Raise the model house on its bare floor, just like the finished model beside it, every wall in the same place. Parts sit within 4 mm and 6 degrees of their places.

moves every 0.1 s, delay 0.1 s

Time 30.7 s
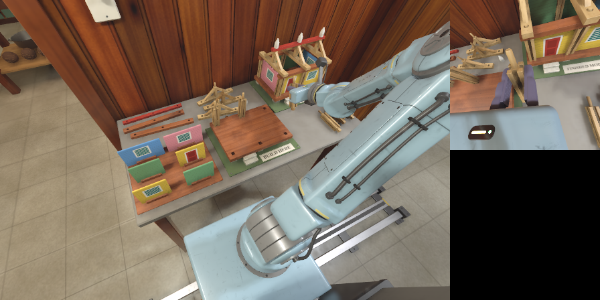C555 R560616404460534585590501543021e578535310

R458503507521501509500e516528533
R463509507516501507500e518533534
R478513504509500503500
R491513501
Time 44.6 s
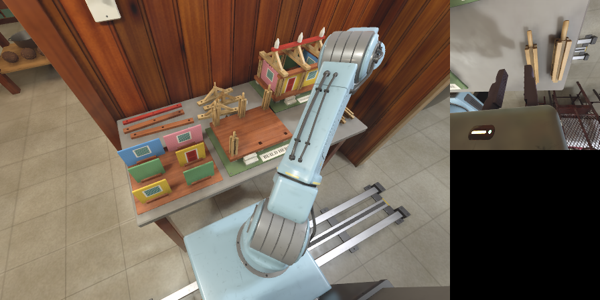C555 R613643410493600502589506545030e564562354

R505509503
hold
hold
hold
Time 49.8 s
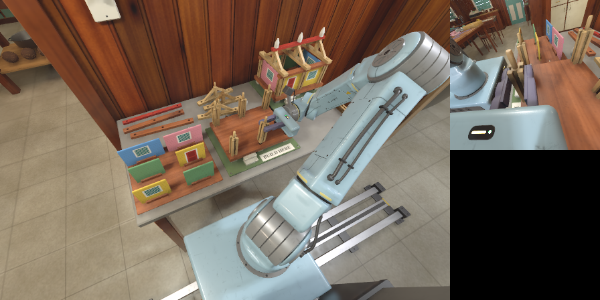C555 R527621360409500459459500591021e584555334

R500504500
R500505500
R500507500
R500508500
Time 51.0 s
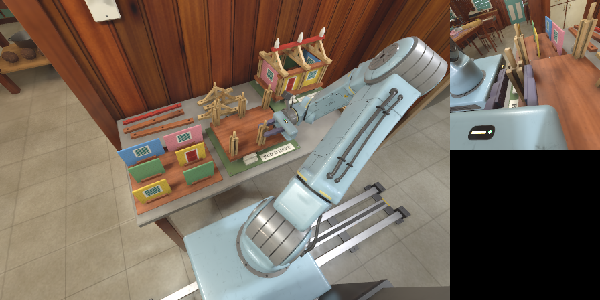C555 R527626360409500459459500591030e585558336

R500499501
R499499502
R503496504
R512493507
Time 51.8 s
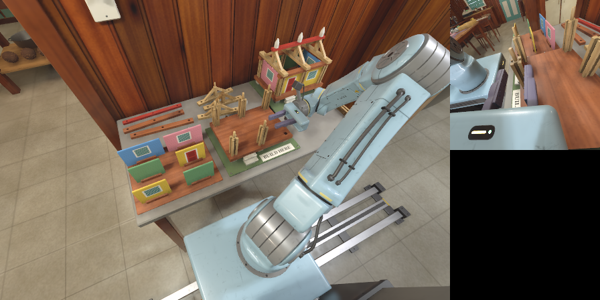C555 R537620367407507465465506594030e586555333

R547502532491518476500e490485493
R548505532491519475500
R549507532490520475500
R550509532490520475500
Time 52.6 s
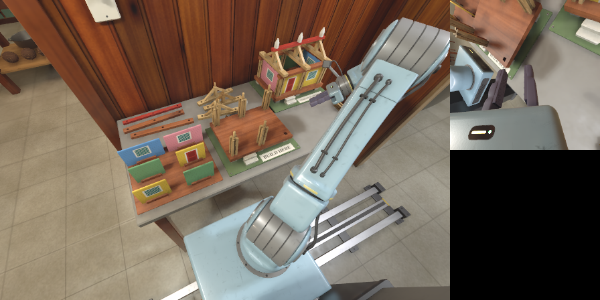C555 R580626393426567504535534587030e577549334

R552518531491520474500e494515521
R552519529491519475500
R554521529490519474500
R554523529490519474500
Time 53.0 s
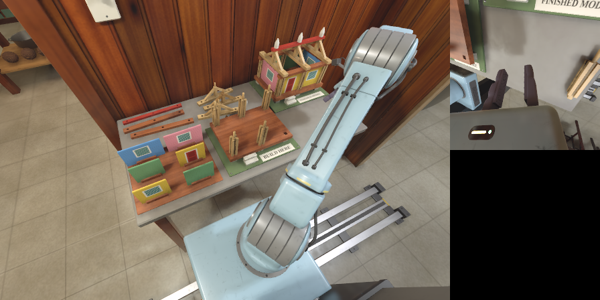C555 R603633406457590509569526567030e574555343

R549522527491518476500
R546523524492517478500
R536522520494513482500
R523520513496508488500
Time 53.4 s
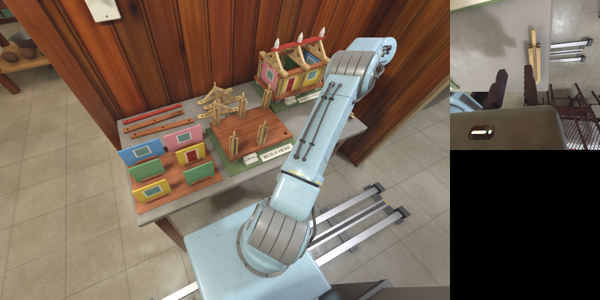C555 R623642416491600503589507544030e574572355

R512514506498504493500
R505508503499502497500
hold
hold
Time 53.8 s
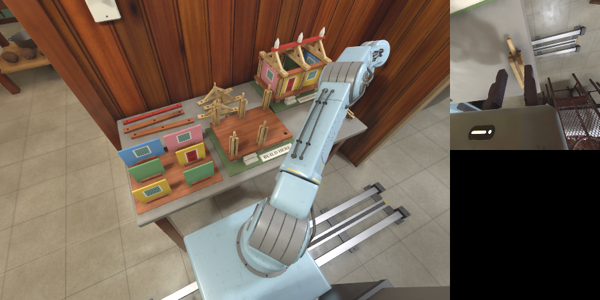C555 R628646419500600500592500539030e575581360

hold
R499509500
R499518499500499501500
R499521499
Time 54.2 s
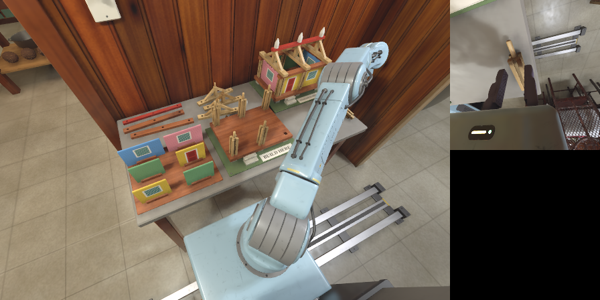C555 R628649419500600500592501539030e575581360

R500518499500500500496
R498511500
R497504499
R498499499
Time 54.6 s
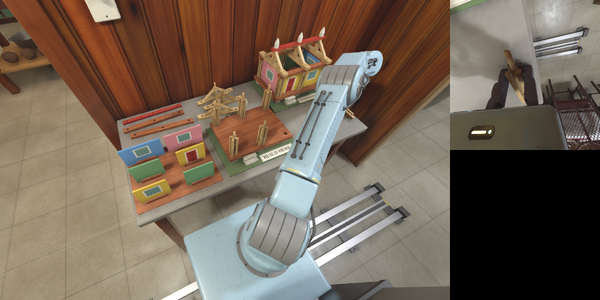C555 R627655419499600500592501539026e575584361

hold
hold
R500500500500500500474
hold
hold
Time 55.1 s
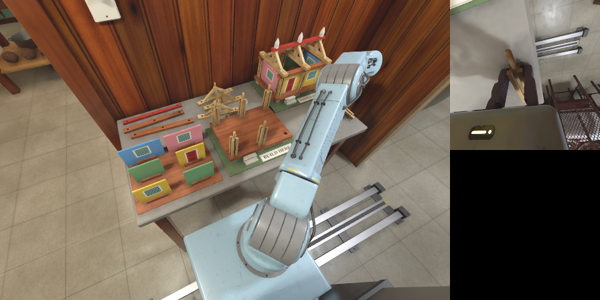C555 R627655419499600500592501539024e574583361

hold
hold
hold
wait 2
R500490499
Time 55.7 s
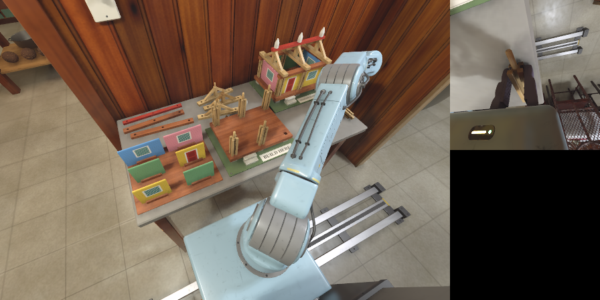C555 R627655419499600500592501539021e574583361

R497479499501499502500
R483470494503494507500
R468468489505489514500
R455467484508485520500
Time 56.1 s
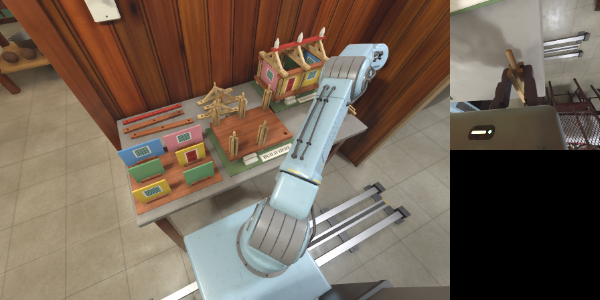C555 R622646417492600503589506545021e573577358

R450470480509482523500
R447471477509481525500
R448473476509481526500e509472471
R450475474509480526500
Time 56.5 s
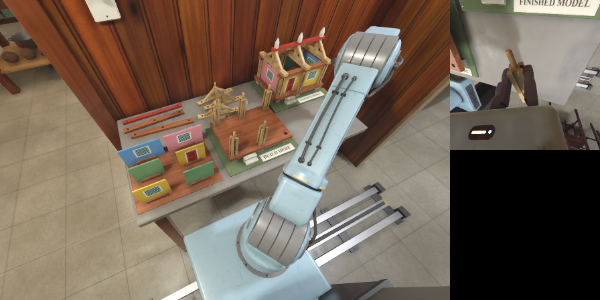C555 R601633408458590509569525568021e572559348

R454476473509480525500
R456478474509480526500
R457479472510480527500
R461482472510480526500
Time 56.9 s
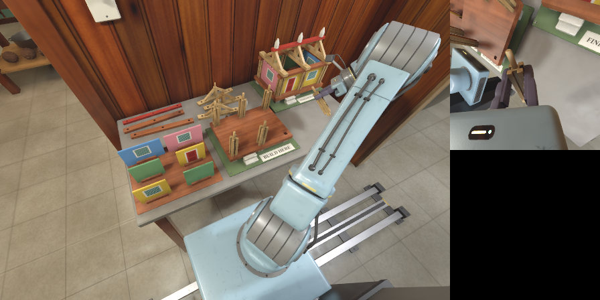C555 R581623397426567503535534588021e576551337

R463484471509480526500
R465487471509480526500
R467490471509480526500
R470494472509480526500
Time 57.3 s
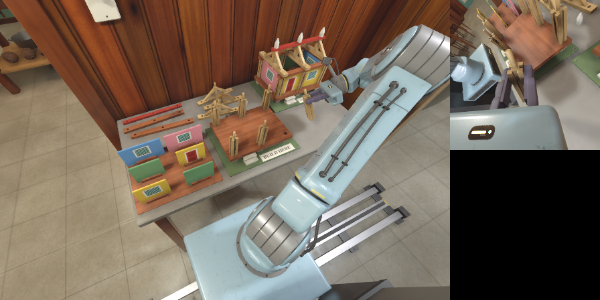C555 R565616384408536486495526597021e582551331

R473498473509481525500e527523496
R477504476508483523500
R481509480507485520500
R488512489505490513500
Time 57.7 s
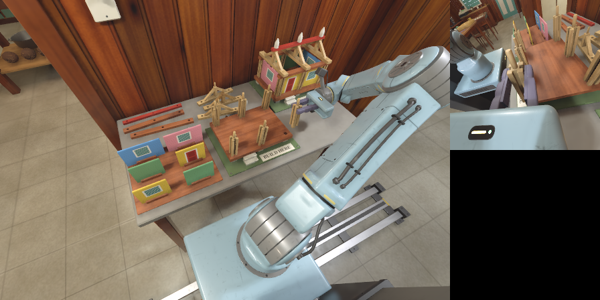C555 R554616373407507464464506593021e592559330

R495513495
R499509499500499501500
R500503500
hold
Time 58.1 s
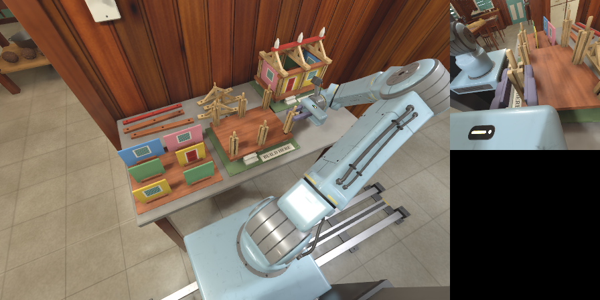C555 R551620371409500458458500591021e596566332

hold
R500501500500501500500
R501501500
R501502501
R500503501
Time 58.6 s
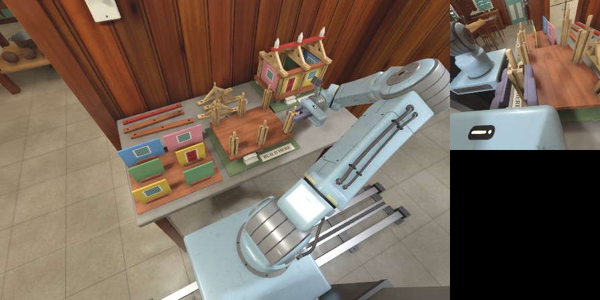C555 R552621371409500458458500591021e596566332

R500504500
R500504500
R500505500
R500507500
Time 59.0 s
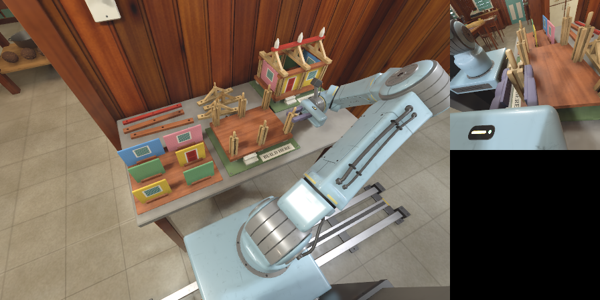C555 R552622371409500459459500591021e597567332

R500508500
R500507500
R500504500
hold
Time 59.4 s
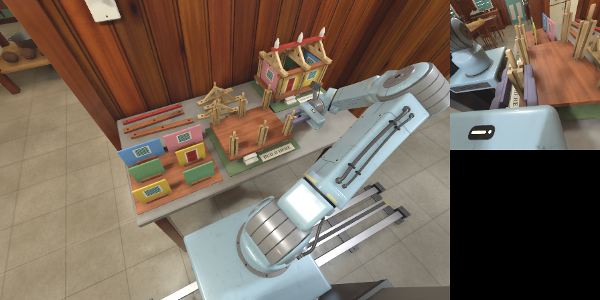C555 R552625371409500459459500591021e597569333

hold
R500501500500500500510
R500501500500500500509
hold
hold
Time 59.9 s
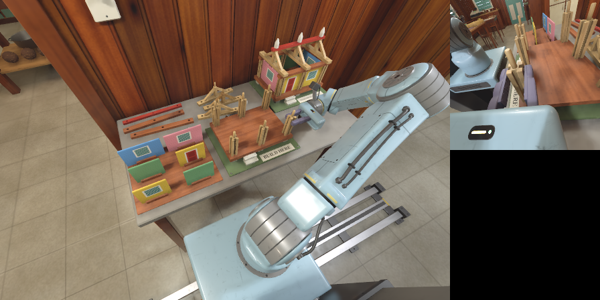C555 R552625371409500459459500591029e597569333

R500500501
R499500502
R504497505
R513492508
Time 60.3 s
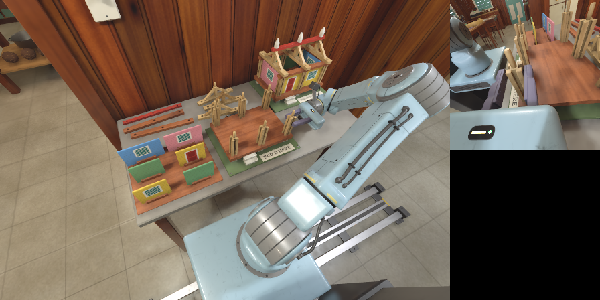C555 R552625372409500459459500591030e597569334

R517479508
R511462505
R495453500502500497497
R477454495503500494497
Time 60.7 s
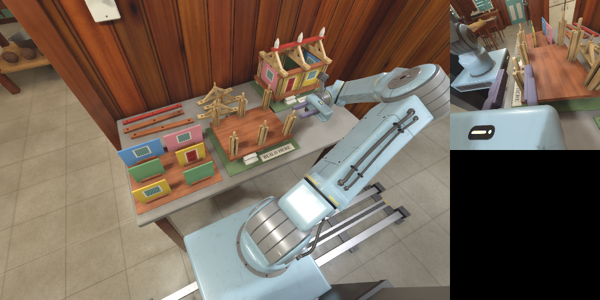C555 R557616375409500459459500591030e598567330

R460467491505500490496
R448484488506500487500
R439497486507500485500
R438502486507500485500
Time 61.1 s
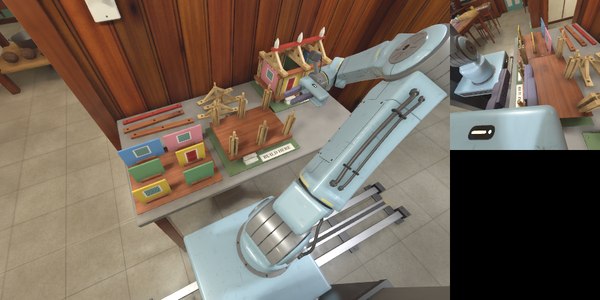C555 R541602371410516459459500591026e581546326

R439503486507500484497e447465488
R439503487507500484500
R439503487507500484500
R439503487507500484500
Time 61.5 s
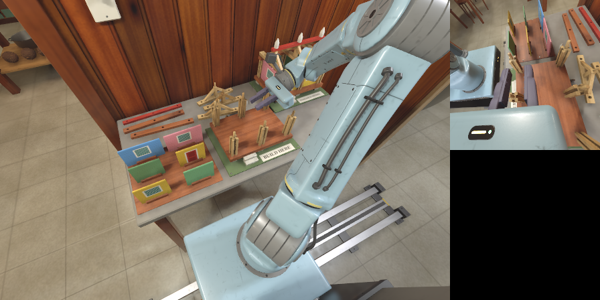C555 R515603365417540462459500591023e558531322

R439503486508500484497
R440503486508500484500
R440502487507500484500
R441502488507501485500
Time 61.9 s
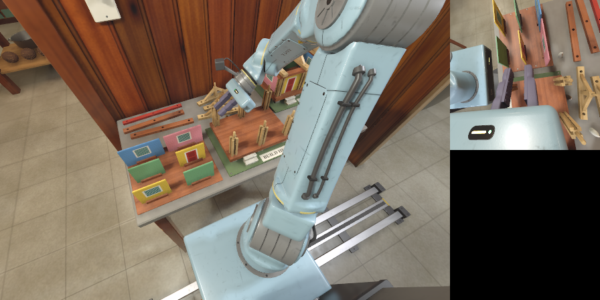C555 R488605359429563468458500591020e537522313

R439502487507500484500
R441502487507500484500
R442502488507500485497
R443501488507500485497
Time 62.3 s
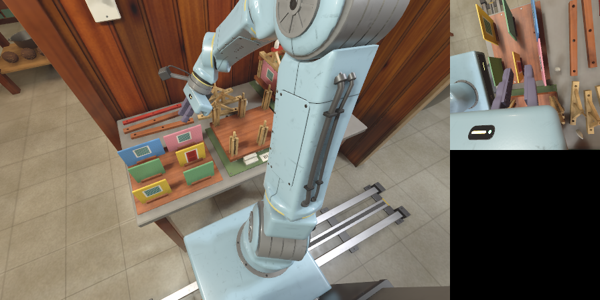C555 R462606354447581475459501591020e524520308

R446501489507500486500e474506509
R447501489506501486500e472509513
R449503490506501487500e467511514
R450511490506500487500
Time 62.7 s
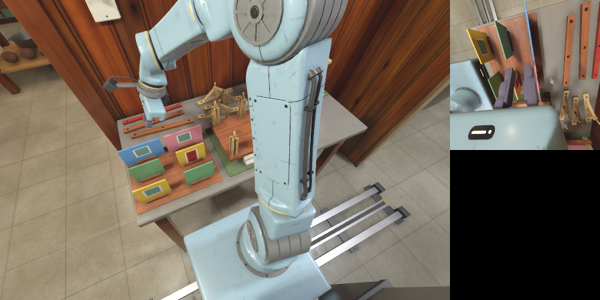C555 R438606349465592484459500591017e512522311

R454522491506500488500
R467535493504501491500
R480543496503501495500
R492539499
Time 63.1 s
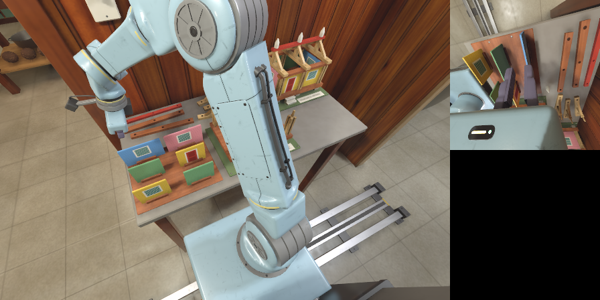C555 R419615345482598491459500591017e494529318

R497530499500500499500
R500515500
R500505500
hold
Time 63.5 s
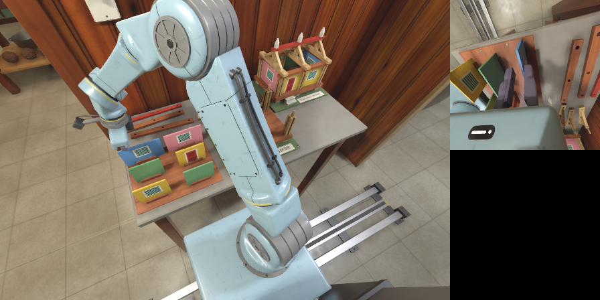C555 R417628345484598492459500591017e488534321

hold
R501509500
R502517499501500500496
R502520499
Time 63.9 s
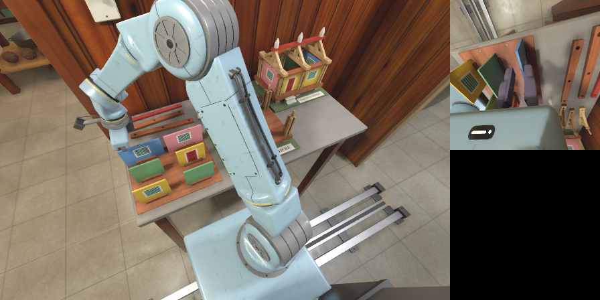C555 R417630345484598492459500591017e487534322

R501518498
R500511498
R501504498
R502500498
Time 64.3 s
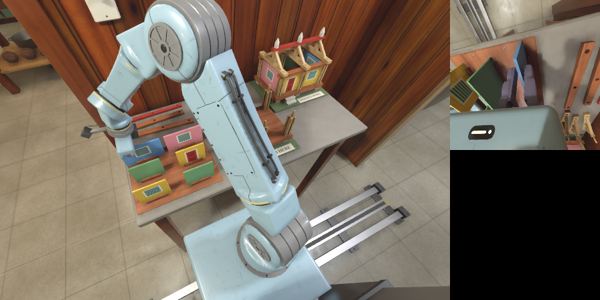C555 R417637344484598493459500591013e485536323

hold
hold
R500500499500500500487
hold
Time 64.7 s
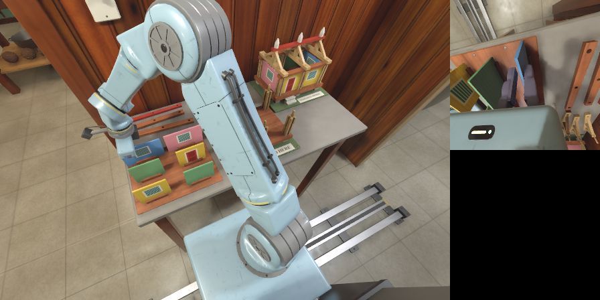C555 R418637343484598493459500591013e485536323

hold
R500499500
hold
hold
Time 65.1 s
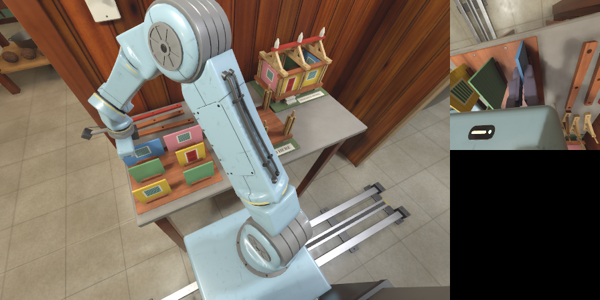C555 R418637343484598493459500591004e485536323

R500500500
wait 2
R500489500
R500476500e511492496
R501460500
R501450501
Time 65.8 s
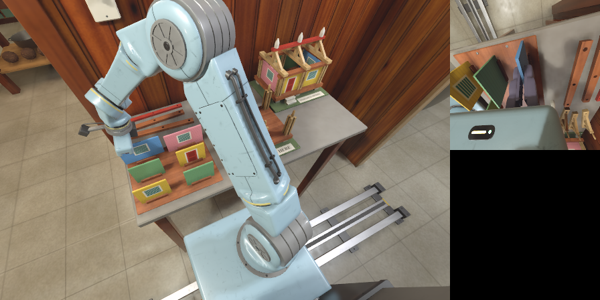C555 R418632343484598493459500591004e487534322

R501444500500501500500
R502444501
R504444502500502500500
R506443503
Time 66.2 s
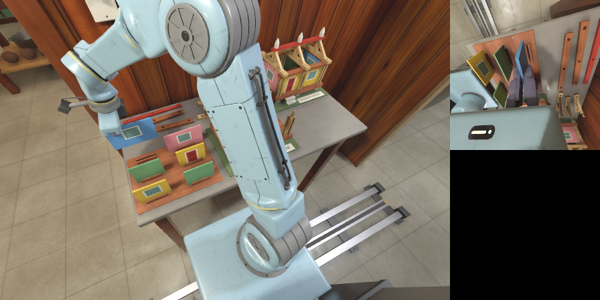C555 R418609344484598494460500592004e495527314

R509442504500503500500
R514444506500505500500
R525452511500509500500
R537462516499513500500
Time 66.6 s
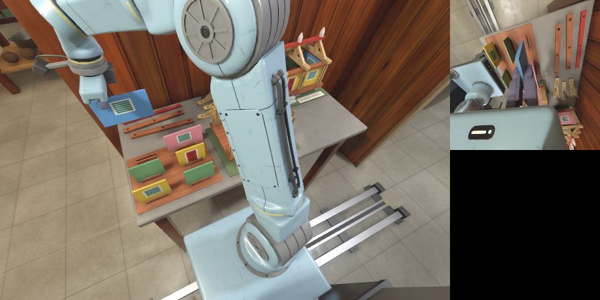C555 R422584345483598494465499594004e501523307

R548478521499517500500
R555493523500520500500
R558501525500521500500
R558500525500521500500
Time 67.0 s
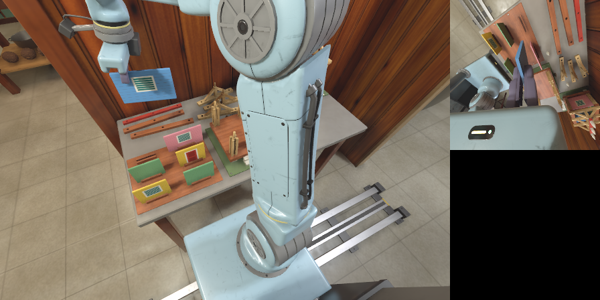C555 R442574354482598498488500599004e511519300

R558500525500521499500
R558500524500521499500
R558501525500521500500
R558500525500520500500
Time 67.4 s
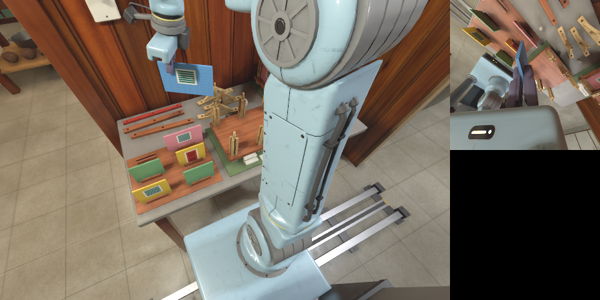C555 R467574364482598503519500598004e519517293

R559500525500521499500
R559500525500521499500
R557500524500520500500
R557500524500520500500
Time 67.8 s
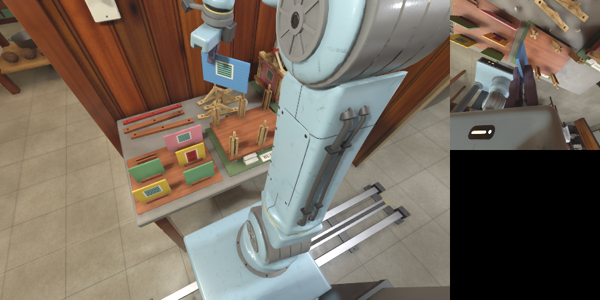C555 R492574375484598508549500587004e523516292

R558500524500521500500
R557501524500521500500
R558501525500521500500
R558502524500520499500
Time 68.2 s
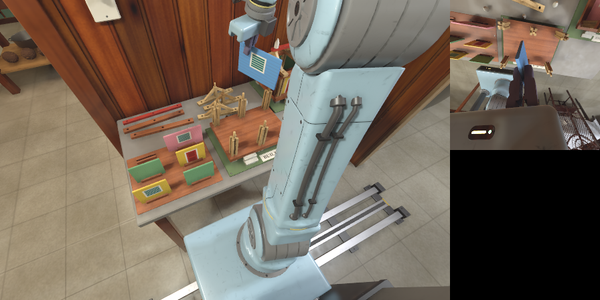C555 R517574385487598513573501568004e526517297

R549511520500517499500e511505521
R539522517500514500500
R527531512500510500500
R515534507500506500500
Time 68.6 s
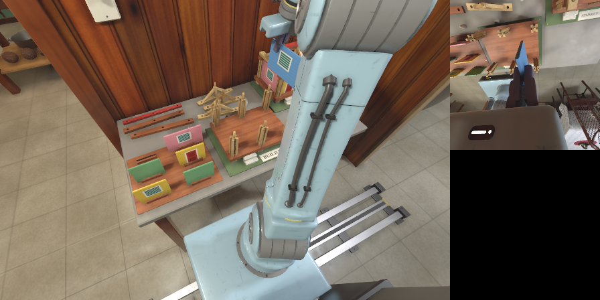C555 R539579394491598515588501547004e530519307

R507533503
R503531501500501500500
R501529500
R500526500
